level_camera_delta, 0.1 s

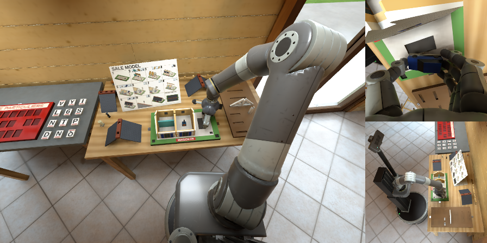R 154 756 524, 0 100 2, 26 -1 96, 81, tips 0 -56 176, 30 42 178, 0 48 178, -30 42 178. Base. Head 1 57. Camera 811, 0 83 55, 100 0 0

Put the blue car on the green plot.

R497505497501470499485t500501500i500500500m500496500r500500500 B500500500
